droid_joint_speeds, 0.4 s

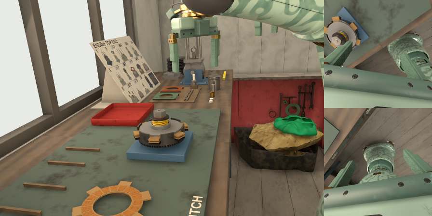R joints 144 25 -99 114 -87 102 -128, 407 -64 1023, 0 0 -100, 0 -100 0, 110. L joints 149 74 -115 127 149 -120 74, 406 331 966, 0 1 -100, -32 -95 -1, 110. Torso joints 188. Base. Camera -60 895 1081, 70 -65 -30, -69 -72 -7

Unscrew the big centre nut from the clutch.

[0.00, 0.00, 0.00, 0.00, 0.00, 0.00, 0.00, 0.00, -0.05, 0.39, 0.09, -0.25, 0.10, -0.50, -0.93, 0.00, 0.000, 0.000, 0.000, 0.000]
